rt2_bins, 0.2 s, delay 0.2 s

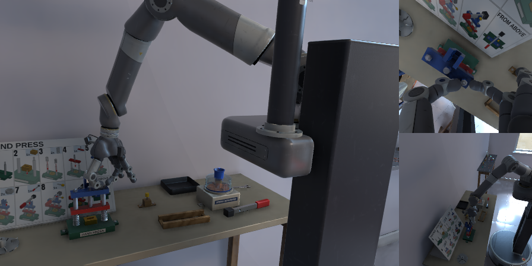R 498 409 149, 4 10 -99, 57 -82 -6, 15, tips 0 -21 157, 30 113 166, 0 18 160, -30 114 166. Base. Camera -539 572 558, 88 -44 -20, -43 -90 5

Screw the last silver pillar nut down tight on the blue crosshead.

0 129 128 127 126 121 197 246 128 125 128 128 128 128 128 125 128 128 128 128 128 128 128
